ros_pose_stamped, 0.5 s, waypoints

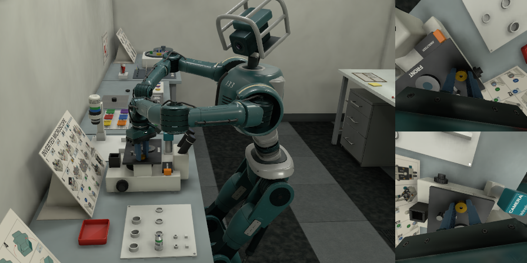R 453 -91 159, 1 1 -100, -89 -46 -1, 25. L 453 79 159, -1 0 -100, 74 67 -1, 24. Base. Camera 367 1456 847, -8 -92 -39, -100 8 3
right_pose: {position: {x: 0.4535, y: -0.0912, z: 0.1590}, orientation: {x: -0.854, y: 0.521, z: -0.003, w: 0.005}}
right_gripper: {position: 0.0249}
left_pose: {position: {x: 0.4527, y: 0.0789, z: 0.1588}, orientation: {x: -0.407, y: -0.913, z: 0.003, w: 0.005}}
left_gripper: {position: 0.0244}
base: {forward: 0.0000, left: 0.0000, turn_left: 0.000}

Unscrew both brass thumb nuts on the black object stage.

right_pose: {position: {x: 0.4529, y: -0.0915, z: 0.1588}, orientation: {x: -0.979, y: 0.202, z: -0.005, w: 0.004}}
right_gripper: {position: 0.0158}
left_pose: {position: {x: 0.4533, y: 0.0796, z: 0.1588}, orientation: {x: -0.075, y: -0.997, z: 0.004, w: 0.004}}
left_gripper: {position: 0.0152}
base: {forward: -0.0002, left: 0.0000, turn_left: 0.000}
